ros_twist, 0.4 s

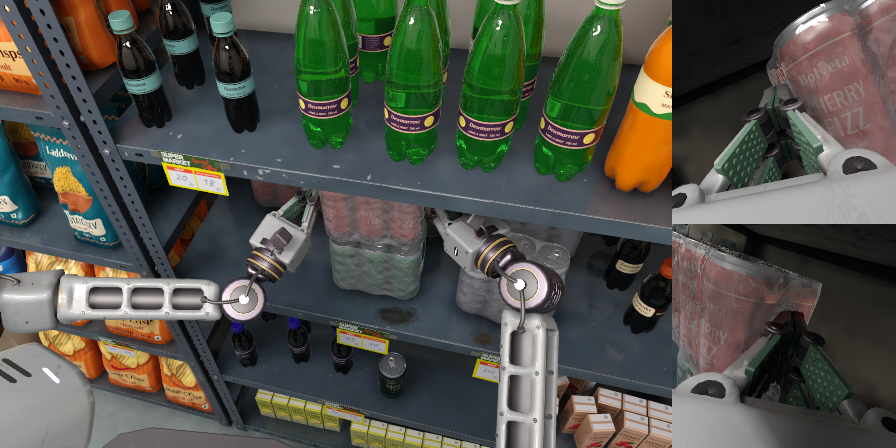R 647 -266 1005, 77 64 0, 63 -77 5, 0. L 662 -78 999, 84 -45 32, -42 -89 -16, 0. Camera -12 -229 1658, 66 12 -74, 12 -99 -6

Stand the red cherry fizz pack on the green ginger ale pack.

right_twist: {linear: {x: 0.001, y: -0.027, z: -0.047}, angular: {x: 0.00, y: 0.00, z: 0.00}}
right_gripper: {position: 0.000}
left_twist: {linear: {x: -0.001, y: -0.025, z: -0.045}, angular: {x: 0.00, y: 0.00, z: 0.00}}
left_gripper: {position: 0.000}
